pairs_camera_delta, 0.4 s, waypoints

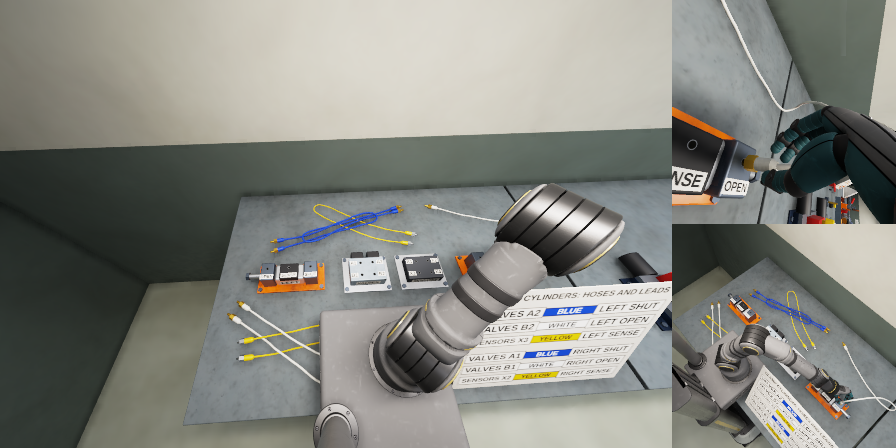R 579 69 673, 45 69 57, 45 -72 52, 19, tips 12 23 105, 20 55 105, 4 55 105. Base. Camera 1543, 0 -59 -81

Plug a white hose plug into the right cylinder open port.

position x=-1 y=-1 z=+0 rotation rx=-9.0 ry=+14.3 rz=-9.3 grip=-1 thumb thumb_x=+0 thumb_y=+0 thumb_z=+0 index index_x=+0 index_y=+0 index_z=+0 middle middle_x=+0 middle_y=+0 middle_z=+0 | base forward=+0 left=+0 turn_left=+0.0
